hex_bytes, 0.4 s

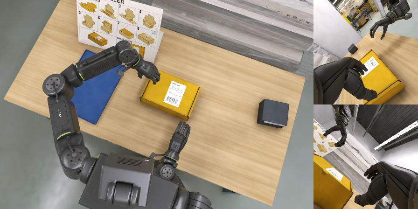R 115 1230 245, 32 59 74, 24 -81 54, 53, tips 12 6 104, 17 71 105, 3 72 106, -11 72 102, -23 74 91. L -29 1178 458, 0 100 0, -93 0 37, 53, tips 13 -7 105, 18 -73 106, 3 -72 106, -11 -73 102, -23 -74 92. Base. Camera 2165, 1 96 28, 100 -1 0

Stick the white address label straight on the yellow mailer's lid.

done
